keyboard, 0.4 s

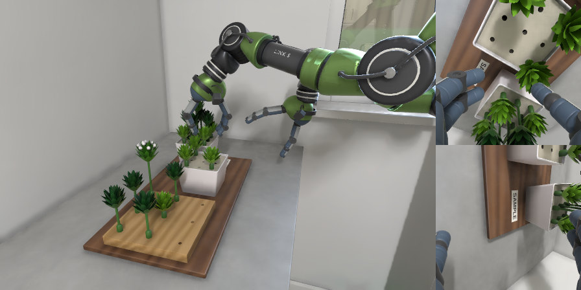R 146 271 750, -69 71 11, -71 -70 11, 126, tips 0 -75 146, 12 74 147, -12 74 147. L -30 233 701, -5 99 14, -98 -2 -20, 51, tips 0 34 145, 12 -34 147, -12 -34 147. Base. Camera 1216, 0 37 93, 100 0 0

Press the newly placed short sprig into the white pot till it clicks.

R> d1 r1 s1 L> d2 f8 s1
